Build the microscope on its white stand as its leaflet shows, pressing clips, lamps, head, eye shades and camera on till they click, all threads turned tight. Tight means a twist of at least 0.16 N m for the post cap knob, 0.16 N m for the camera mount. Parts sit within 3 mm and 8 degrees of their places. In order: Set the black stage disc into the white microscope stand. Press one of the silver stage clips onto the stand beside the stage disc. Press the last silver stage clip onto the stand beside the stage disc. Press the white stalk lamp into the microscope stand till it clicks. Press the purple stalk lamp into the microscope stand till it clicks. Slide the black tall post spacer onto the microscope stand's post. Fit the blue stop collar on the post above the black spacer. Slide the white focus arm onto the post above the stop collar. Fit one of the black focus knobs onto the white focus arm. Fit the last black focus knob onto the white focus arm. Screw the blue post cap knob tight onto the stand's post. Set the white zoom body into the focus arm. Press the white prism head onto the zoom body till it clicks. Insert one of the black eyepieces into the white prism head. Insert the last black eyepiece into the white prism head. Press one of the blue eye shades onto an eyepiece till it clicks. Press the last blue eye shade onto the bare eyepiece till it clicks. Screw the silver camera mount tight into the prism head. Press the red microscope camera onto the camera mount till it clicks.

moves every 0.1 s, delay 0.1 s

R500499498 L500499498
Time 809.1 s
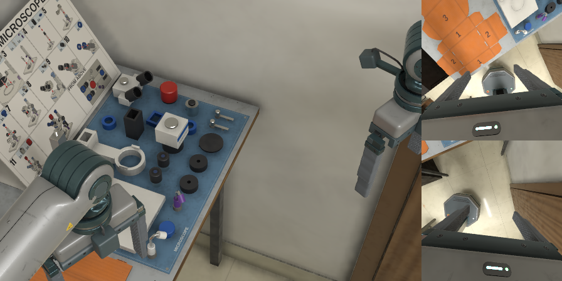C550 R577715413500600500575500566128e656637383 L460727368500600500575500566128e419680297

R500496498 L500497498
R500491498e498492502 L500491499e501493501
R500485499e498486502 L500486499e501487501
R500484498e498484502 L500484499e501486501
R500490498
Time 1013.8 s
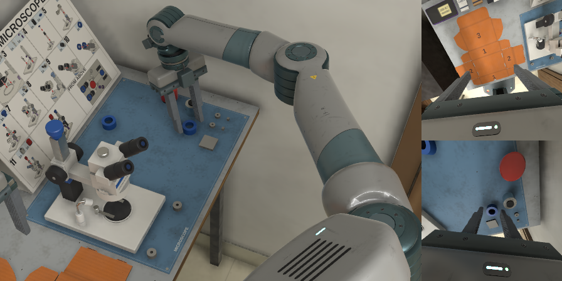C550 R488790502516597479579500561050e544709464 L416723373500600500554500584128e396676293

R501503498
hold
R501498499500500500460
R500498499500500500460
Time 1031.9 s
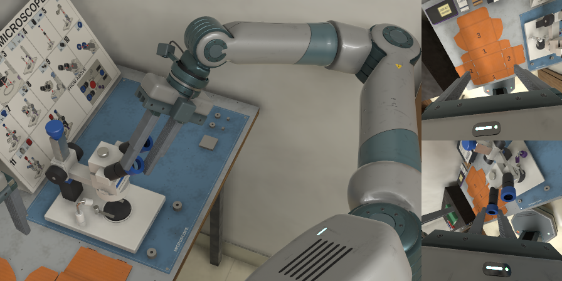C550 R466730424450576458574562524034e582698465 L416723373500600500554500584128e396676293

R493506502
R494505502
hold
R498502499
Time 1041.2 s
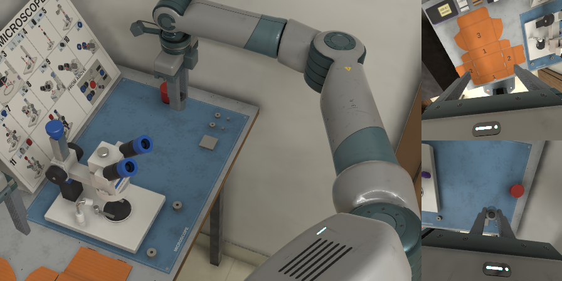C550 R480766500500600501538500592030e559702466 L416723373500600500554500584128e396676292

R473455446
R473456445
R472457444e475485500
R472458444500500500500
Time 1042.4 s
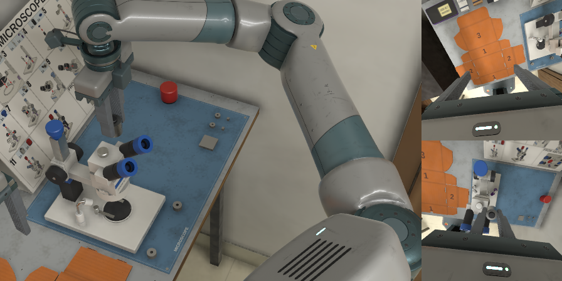C550 R452730446499600501537500593030e534683463 L416723373500600500554500584128e396676293

R489505478e485503496
R496509491e495506499
Re497504499
hold
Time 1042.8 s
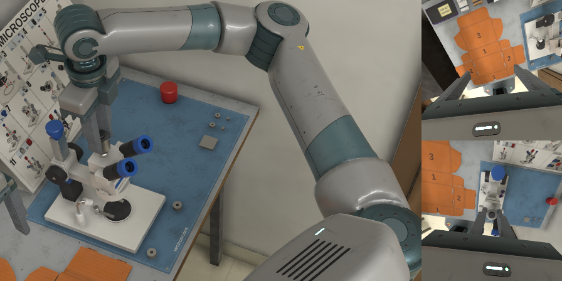C550 R449732441499600501537500593030e530683462 L416723373500600500554500584128e396676293

hold
hold
hold
hold
R500502499
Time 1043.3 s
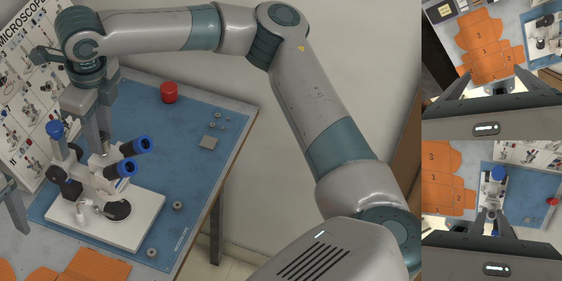C550 R449732441499600501537500593030e530683462 L416723373500600500554500584128e396676293

R500505498
R500508498
R500509498
R500508499
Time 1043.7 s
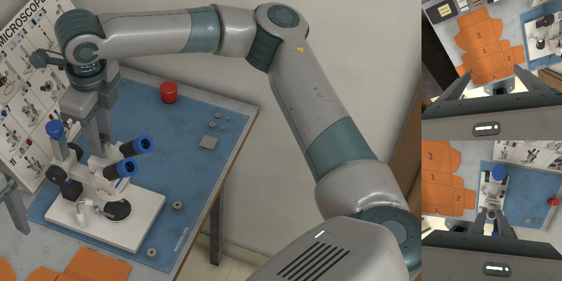C550 R449734441499600501537500593030e530685462 L416723373500600500554500584128e396676293

R501507499
hold
hold
R500501498
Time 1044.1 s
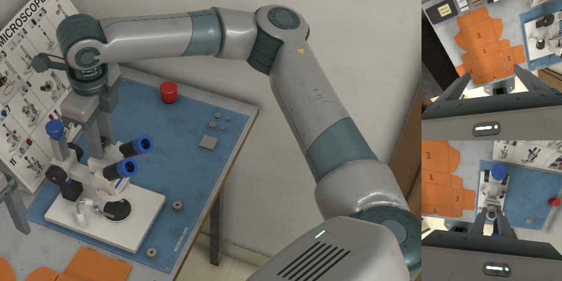C550 R449736441499600501537500593030e531686462 L416723373500600500554500584128e396676293

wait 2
R500501498500520500500
R500501498499539500500
R500501498499555501500
R500501498499560501500e497498499
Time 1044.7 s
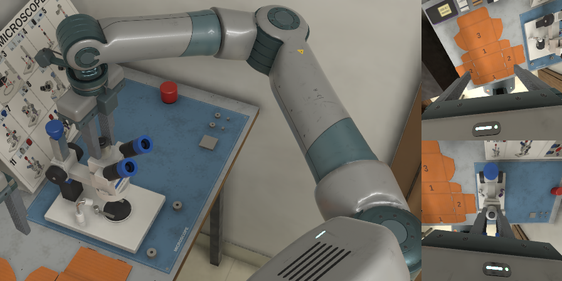C550 R449736441499600501565500576030e530686462 L416723373500600500554500584128e396677293

R500501498499562501500
R500501498499563501500
R500501498499563501500
R500501498499563500500
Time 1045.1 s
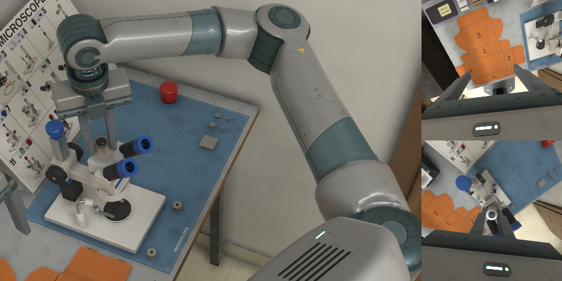C550 R449736441499600501599501516030e531685462 L416723373500600500554500584128e396677293

R500501498499563501500e497497499
R499501498499563501500
R499501498499563501500
R499501498499560500511
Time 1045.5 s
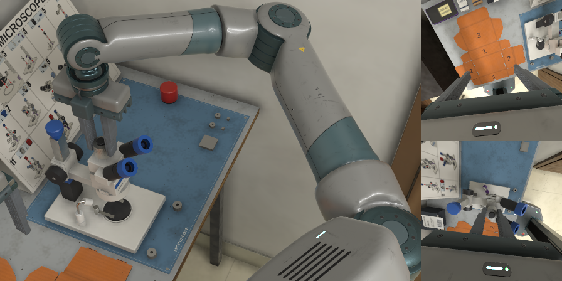C550 R449736441499600501585501448030e531684462 L416723373500600500554500584128e396676293

R499501498500543500500
R500500498500524500500
hold
hold
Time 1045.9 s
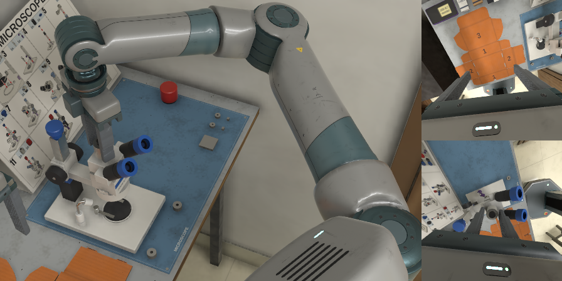C550 R449737441499600501560501420041e531684462 L415723373500600500554500584128e396677293

hold
R501499499
R501499499
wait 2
R501498499500477500500
